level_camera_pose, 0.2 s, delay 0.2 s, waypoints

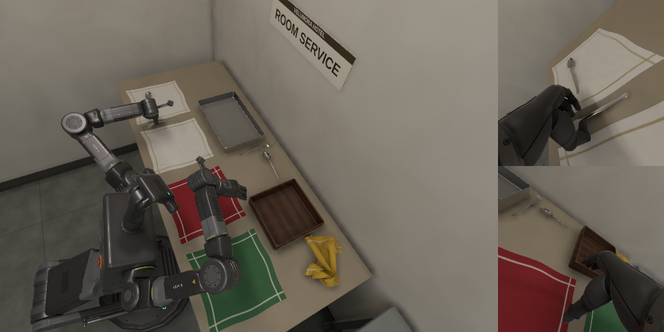R -10 937 488, 0 100 0, 95 0 32, 96, tips 15 -12 123, 21 106 124, 4 106 125, -13 107 122, -28 104 102. L -431 1051 991, 1 100 0, 46 0 -89, 11, tips 17 -29 107, 18 -65 108, 7 -44 74, -10 -40 66, -21 -39 59. Base. Camera 1875, 7 82 56, 100 -8 0
R498734372500600500595500532096t500500500i500500500m500500500r500500500l500500500 L392763498501600500546500411011t500500500i500500500m500500500r500500500l500500500 B500500500

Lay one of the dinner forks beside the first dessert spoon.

L392767498501600500547500412010t500501500i500501500l500499499
